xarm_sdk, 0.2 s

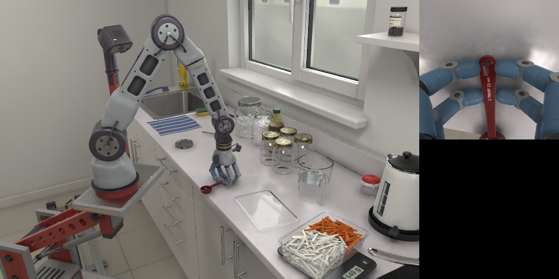R 622 195 908, 1 0 -100, 88 -47 0, 14, tips 19 -16 131, 18 14 131, -18 15 131, -18 -15 131. Base. Camera 995 -1040 1638, -30 87 -39, 95 31 -5
arm.set_servo_cartesian([621.6, 194.6, 908.3, 179.8, -0.3, 61.8])
arm.set_gripper_position(93)
arm.move_thumb(18.6, -16.1, 131.0)
arm.move_index(18.4, 13.8, 131.4)
arm.move_middle(-18.4, 14.6, 131.3)
arm.move_ring(-18.4, -14.7, 131.2)
base.move(0.0, 0.0, 0.0)

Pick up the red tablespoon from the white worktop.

arm.set_servo_cartesian([621.6, 194.6, 907.3, 179.8, -0.3, 61.8])
arm.set_gripper_position(0)
arm.move_thumb(18.6, -15.1, 129.0)
arm.move_index(18.4, 9.8, 128.4)
arm.move_middle(-18.4, 9.6, 128.3)
arm.move_ring(-18.4, -9.7, 128.2)
base.move(-0.1, 0.1, 0.0)
